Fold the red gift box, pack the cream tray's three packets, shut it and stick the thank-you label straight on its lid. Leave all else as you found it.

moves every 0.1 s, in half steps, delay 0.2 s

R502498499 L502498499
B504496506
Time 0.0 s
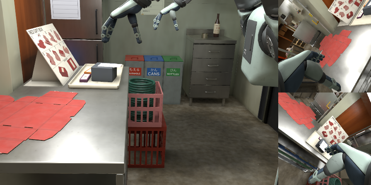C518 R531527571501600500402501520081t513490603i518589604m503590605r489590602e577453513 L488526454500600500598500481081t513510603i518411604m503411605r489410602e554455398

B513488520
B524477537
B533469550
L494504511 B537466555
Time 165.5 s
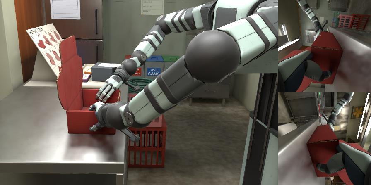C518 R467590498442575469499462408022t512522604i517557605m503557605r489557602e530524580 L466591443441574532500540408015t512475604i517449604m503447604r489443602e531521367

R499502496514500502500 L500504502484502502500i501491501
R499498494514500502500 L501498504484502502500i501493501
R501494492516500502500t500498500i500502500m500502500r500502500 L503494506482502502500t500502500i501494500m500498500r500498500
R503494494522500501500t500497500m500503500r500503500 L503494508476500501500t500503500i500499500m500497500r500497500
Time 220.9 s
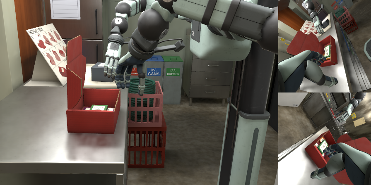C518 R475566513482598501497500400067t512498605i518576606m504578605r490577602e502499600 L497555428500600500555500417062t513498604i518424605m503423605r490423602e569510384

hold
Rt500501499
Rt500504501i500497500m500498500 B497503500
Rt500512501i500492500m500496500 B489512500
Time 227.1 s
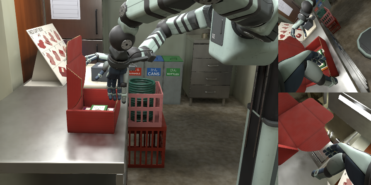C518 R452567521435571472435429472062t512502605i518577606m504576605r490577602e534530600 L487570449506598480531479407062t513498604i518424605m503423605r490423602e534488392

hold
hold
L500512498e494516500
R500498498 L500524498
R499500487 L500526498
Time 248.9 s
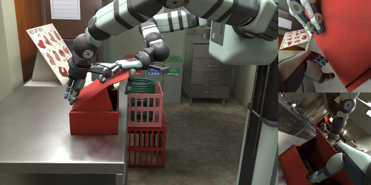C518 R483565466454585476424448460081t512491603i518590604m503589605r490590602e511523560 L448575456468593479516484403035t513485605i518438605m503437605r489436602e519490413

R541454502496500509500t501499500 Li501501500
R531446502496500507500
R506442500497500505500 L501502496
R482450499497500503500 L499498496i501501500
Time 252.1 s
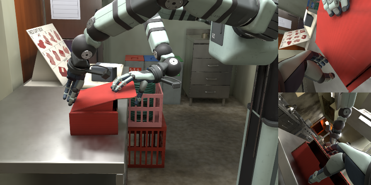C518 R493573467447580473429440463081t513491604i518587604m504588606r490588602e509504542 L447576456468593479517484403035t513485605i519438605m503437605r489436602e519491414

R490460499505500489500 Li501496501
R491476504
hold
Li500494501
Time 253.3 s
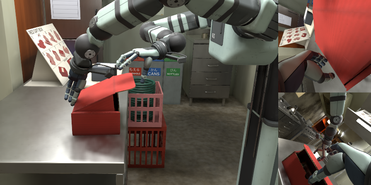C518 R495553468450583474427444462081t513489603i518589604m504590605r490590602e513530563 L449575454470593477522483404037t513485605i518433606m503437605r489436602e520490412

R457480499
R457504497500500502500 Li501503500
R474522497
R492530498 Li501503500
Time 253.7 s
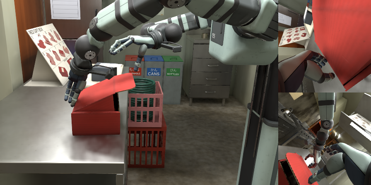C518 R488544468446579472430439464081t513489603i518589604m504590605r490590602e514532564 L449576454470593477522483404037t513485605i517434606m503437605r489436602e520490412

R504534501
R510536501 Li501503500
R514542502 Li500501500
R514550503
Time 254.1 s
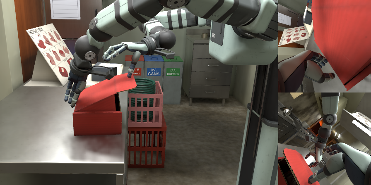C518 R485550468445579471430438464081t513489603i518589604m504590605r490590602e511519564 L449576454470593477522483404035t513485605i518436606m503437605r489436602e520490412

R511554505
R509554504 Li500500499
R505552503
R503548503
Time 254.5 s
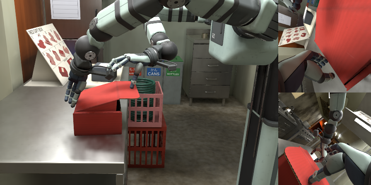C518 R487562468445579471430438464081t513489603i518589604m504590605r490590602e509502550 L449576454470593477522483404035t513485605i518437606m503437605r489436602e520490412

R497540503t499500500
R491534502 Li500500501
R485530500
R482526499
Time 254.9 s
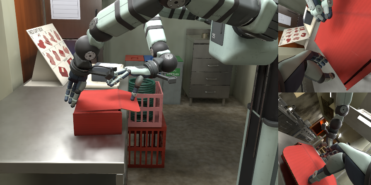C518 R487571468446579471430438464081t513489603i518589604m504590605r490590602e509500542 L449576454470593477522483404035t513485605i518437605m503437605r489436602e520490412

R479518501
R479514503 L501500502
R483510502t498503501 Li500499500
R491508502t497504501
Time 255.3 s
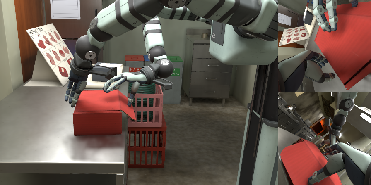C518 R484576467446579471430439464081t513487602i518589604m504590605r490590602e509502541 L449576454470593477522483404035t513485605i518437606m503437605r489436602e520490412

Rt497505502
Rt496506502
Rt496507502
R496500501 Li500499499
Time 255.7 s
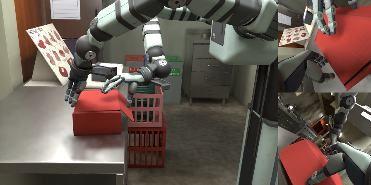C518 R483576468447580471429440464081t515486602i518589604m504590605r490590602e509503542 L449576454470593477522483404035t513485605i517437606m503437605r489436602e520490412

R496496501t495508502
R494494500
R494492500t495508502 Li501498500
R494490500
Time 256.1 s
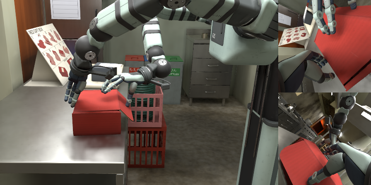C518 R483576468447580471429440463081t513487602i518589604m504590605r490590602e509503542 L449576454470593477522483404035t513485605i517437605m503437605r489436602e520491412

R494490500t497509502 Li502498501
hold
R501498502t498509502
R519500505
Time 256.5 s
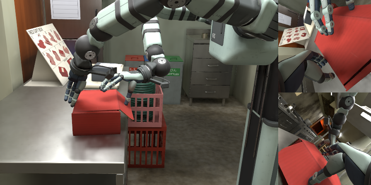C518 R482574467446579471429439464081t512488603i518589604m504590605r490590602e509503543 L449576454470593477522483404035t513485605i517437605m503437605r489436602e520490412

R538500506t498508502 L506500501500498500500
R550500505 L512490501498496500500i502498501
R556496506500500500500t501501500 L515482500498496500500
R558484507503500497500t502498500 L511484499500496500500
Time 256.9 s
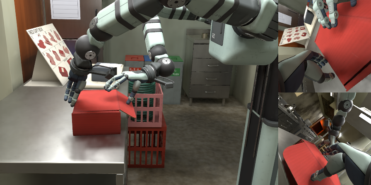C518 R487575468446579471430439464080t510497605i518589604m504590605r490590602e509501540 L449576454470593477523483404035t513485605i518437605m503437605r489436602e520490412

R551474503504500491500t502495499 L506494501i500501500
R527466499505500487500t502493499 L501506502i499501500
R505460497506500485500e508632614 L499514504i499501499
R491464502505500487500t501496499e526640591 L500514502
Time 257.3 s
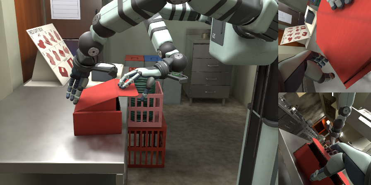C518 R498571468450582473427443462081t511494604i518589604m504590605r490590602e509503543 L451574454471593476525483405036t513485605i519436606m503437605r489436602e521488411

R490480506503500495500e522580545 L502512499i500499500
hold
Li500497501
Li500497501
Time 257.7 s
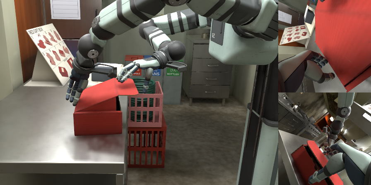C518 R497565469456587477423450461081t512490603i518589604m504590605r490590602e512527560 L450575455470593476525483405034t513485605i517439605m503437605r489436602e520489411

Li500497501
hold
R501500502 Li501496501
hold
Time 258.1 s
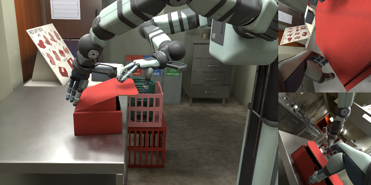C518 R497565469456587477423450461081t512489603i518589604m504590605r490590602e512527560 L451575454470593477525484404034t513485605i517439605m503437605r489436602e520489411

Li501495500
hold
R500500502
Li501495501
R489496503
R474490504502498500500
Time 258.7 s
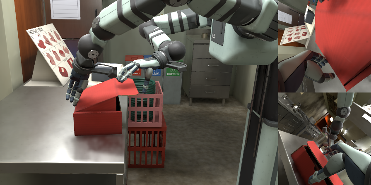C518 R496565469456587477423450461081t512489603i518589604m504590605r490590602e512527561 L451575454470593477525484405035t513485605i517438605m503437605r489436602e520489411

R470494505 Li501495501
R472502503
R476504498
R478506496 Li501494501
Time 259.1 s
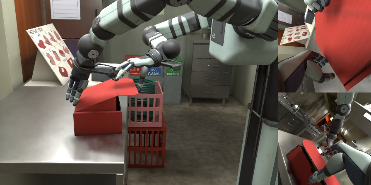C518 R490564470456587477423450459081t512489603i518589604m504590605r490590602e516537565 L451575454470593477525484405035t513485605i518438605m503437605r489436602e520489411

R478508498
R473510499t500503501
R471510499498502501500t499505502
R473512499t499506502
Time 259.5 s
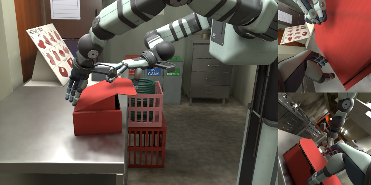C518 R486566469456587477423450459081t514485602i518589604m504590605r490590602e518540565 L450575454470592476525484405035t513485605i517437606m503437605r489436602e520489411

R482508499500500502500 Li502495500
Rt499506502
Rt498506502i500498501 Li503496500
hold
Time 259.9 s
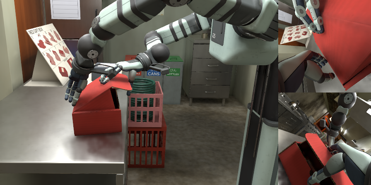C518 R482567468455586477423449460081t514487603i518591604m504590605r490590602e518541565 L450575454470592476526484405036t513485605i516436605m503437605r489436602e520489411

Rt498506502i500497501
R492506500t498507502 Li504497501
R484508496500500502500i500496502
R478510496t498507502e503508497
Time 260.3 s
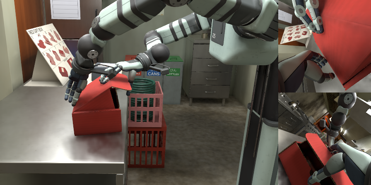C518 R482567468455586477424449460081t513488603i518591603m504590605r490590602e518540565 L450575454470592476526484405036t513485605i516436605m503437605r489436602e520489411

R474510497500500502500i500494503e505512497 Li504498500
R474512497500500502500i500492503m499498501 Li505498500
R474510497t498509502i501491503 Li505499500
R474510497502500500500t498510503i501490504 Li505499500
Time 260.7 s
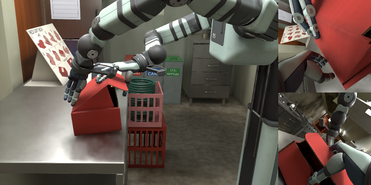C518 R478567468452584475425446461081t513487602i517594602m504591605r490590602e517539564 L449575453469592475527484405036t513485605i516435606m503437605r489436602e520490411

R473512499502500500500i501489504 Li505500500
R479514501t498510503
Rt498513504i500487505m501501500 Li506501500
Rt498514504i500485505 Li506502500
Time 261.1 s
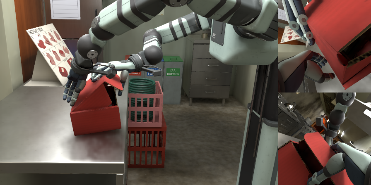C518 R475566467450583473427444462081t513485602i518594602m503589606r490590602e517538564 L449575453469592475528483405037t513485605i516434606m503437605r489436602e520490411

Rt498516504i500484505
R491520502t498515504i500485505m500502499r500501499 Li506503500
R500518502505500497500t497511503i500492503m500505497r500505497 Li506504499
R510516502t497512504i500488504m500502499r500502499
R520510503t496509502i500493501m500504497r500504498 Li506504499
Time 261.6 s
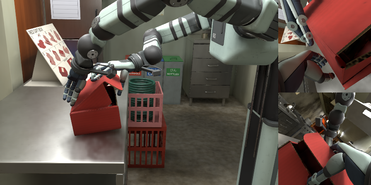C518 R475566467450582472427443462081t514486602i518593603m504590606r490590602e517538564 L449575453469592475528484405037t513485605i516434606m503437605r489436602e520490411

R528506503505500495500t496510503i500491502m500499500r500500501
R539502502506500491500t496507501i500494500m500503498r500503498
R549498500507500489500t497502499i501496498m500506497r500506496e512524501 Li504500501
R560498501506498491500t499498496i501505494m500508495e507518498
